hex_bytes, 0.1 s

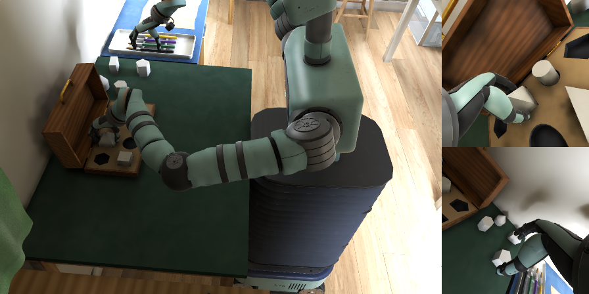R -218 762 1092, 0 100 0, -100 0 5, 70, tips 13 -2 104, 17 81 105, 4 80 105. L -313 884 772, 0 100 -1, 100 0 -6, 42, tips 12 -11 105, 18 -65 105, 3 -66 105. Base. Camera 1728, 4 76 65, 100 -5 0

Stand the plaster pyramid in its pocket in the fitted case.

80080080080080080022D8008008008008008008008008008008008008008008007627F980D8018017EA8028007EA802800800800
